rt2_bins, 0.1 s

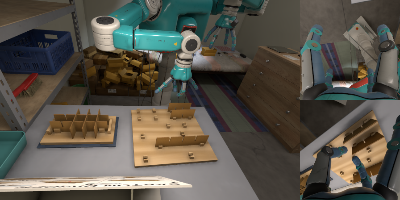R 361 -347 131, -1 0 -100, 91 -42 -1, 19, tips 0 -16 123, 96 0 109, 0 16 123, -96 0 109. L 348 -66 299, 0 0 -100, 0 -100 0, 126, tips 0 73 123, 73 0 123, 0 -73 123, -73 0 123. Base. Camera 683 -837 486, -57 58 -58, 66 74 9

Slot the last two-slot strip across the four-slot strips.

0 130 134 123 128 128 121 215 128 128 128 128 128 128 128 128 128 128 128 128 128 128 128 128 128 128 0 128 128 128 128 128 128 128 128 128 128 128 128 128 128 128
